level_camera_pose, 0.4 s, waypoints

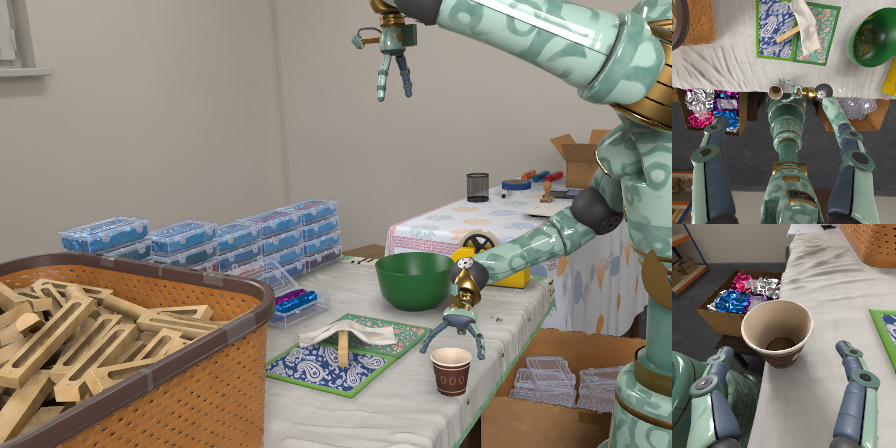R 160 449 973, -33 45 -83, -93 0 37, 82, tips 0 -47 97, 0 46 97. L 89 40 1019, 0 100 0, 51 0 86, 83, tips 0 50 96, 0 -49 97. Camera 503, -1 23 97, 100 6 0
R540612493467545417407500537082t500500500i500500500 L522510505500600500551500586083t500500500i500500500

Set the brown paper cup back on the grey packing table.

R544598502467545417407500537082i500499499
